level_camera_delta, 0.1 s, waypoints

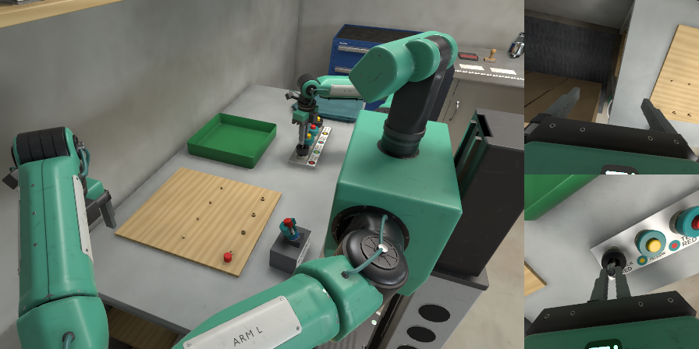R 175 648 1114, 1 100 -1, 63 0 78, 13. L -324 488 421, -1 100 0, 35 0 94, 110. Camera 767, 1 60 80, 100 -2 0

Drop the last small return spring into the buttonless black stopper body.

R502500505501501500494 L499501499500500499500
